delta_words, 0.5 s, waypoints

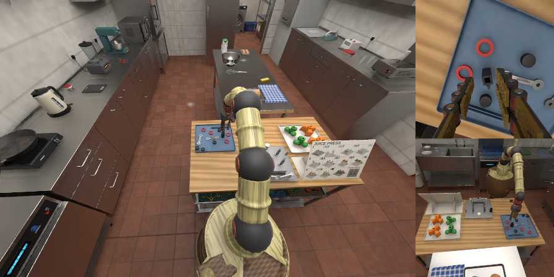R 147 843 775, 1 100 0, -89 1 -45, 35. Base. Camera 1792, 0 78 62, 100 0 0

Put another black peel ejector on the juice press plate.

R left 12 down 23 away 13 ccw 8 B500500500
